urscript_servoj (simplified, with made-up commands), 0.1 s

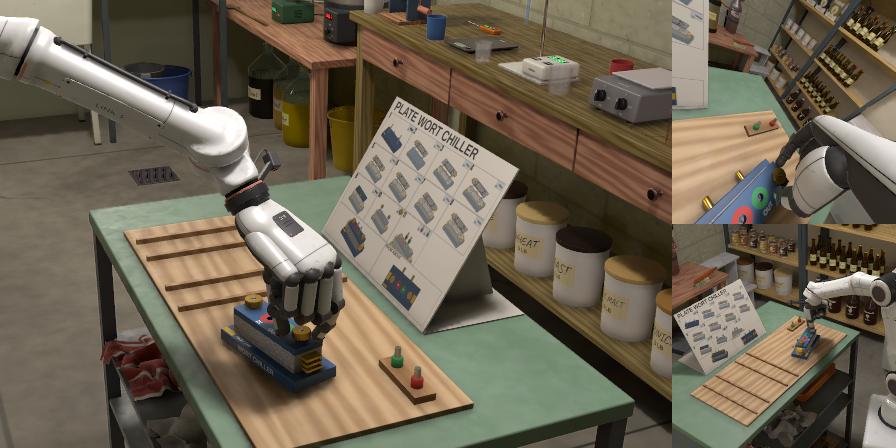R joints 36 15 104 -51 46 55, 516 -424 97, -1 1 -100, 22 -98 -1, 15, tips 12 41 177, 31 91 178, 9 63 99, -14 58 89, -31 58 80. Torso joints 459. Base. Camera -363 -1322 806, 66 63 -40, 70 -72 3
servoj([0.6325, 0.2533, 1.8184, -0.8882, 0.7943, 0.9661])
rq_move(228)
set_thumb([0.012, 0.041, 0.177])
set_index([0.031, 0.091, 0.178])
set_middle([0.009, 0.063, 0.099])
set_ring([-0.014, 0.058, 0.089])
set_little([-0.031, 0.058, 0.080])
set_torso([0.459])
set_base([0.000, 0.000, 0.0000])

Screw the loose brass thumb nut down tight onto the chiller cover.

rq_move(253)
set_thumb([0.002, 0.051, 0.177])
set_index([0.041, 0.082, 0.178])
set_ring([-0.014, 0.058, 0.088])
set_little([-0.030, 0.058, 0.080])
set_base([0.000, 0.000, -0.0002])
